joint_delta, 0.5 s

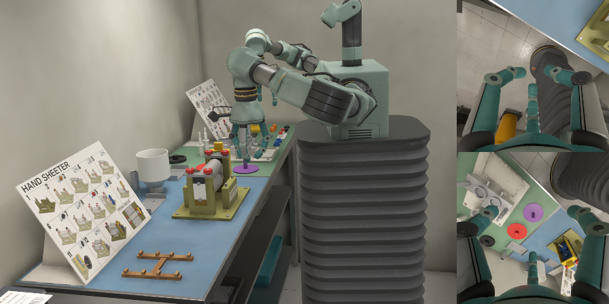R joints 109 73 -81 125 -123 139 92, 341 -358 270, 0 0 -100, -1 100 0, 121, tips 0 -68 147, 59 34 147, -59 34 146. L joints 132 74 -109 125 -112 125 -34, 338 363 269, 1 -1 -100, 75 -66 1, 33, tips 0 30 147, 18 -11 147, -18 -11 147. Torso joints 386. Base. Camera 233 1692 669, 11 -95 -28, -99 -10 -7

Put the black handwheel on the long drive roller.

R500501501501500500501499t500500500i501500501m499500501 L501500500501500501500499t500500500i500500500m500501500 B505487596
